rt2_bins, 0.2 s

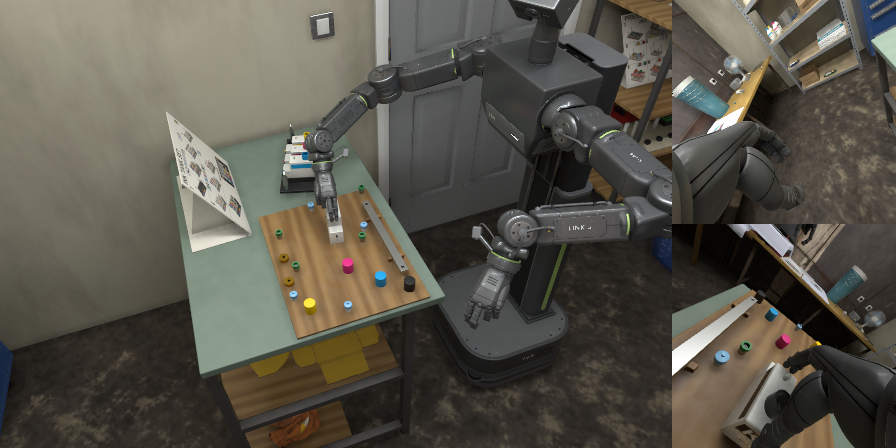R 615 -101 97, 0 0 -100, 19 98 0, 81, tips 12 -11 103, 20 89 104, 5 90 105, -9 33 55, -18 32 50. L 469 485 233, 0 0 -100, -83 -56 0, 39, tips 13 -14 104, 20 -65 105, 5 -65 105, -8 -34 56, -18 -33 50. Base. Camera 894 1025 1127, -18 -70 -69, -95 31 -7

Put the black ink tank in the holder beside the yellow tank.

0 128 128 127 128 128 128 2 128 128 128 128 128 128 128 128 128 128 128 128 128 128 128 128 128 128 128 128 128 131 128 128 128 128 128 128 128 128 128 128 128 128 128 128 128 128 128 128
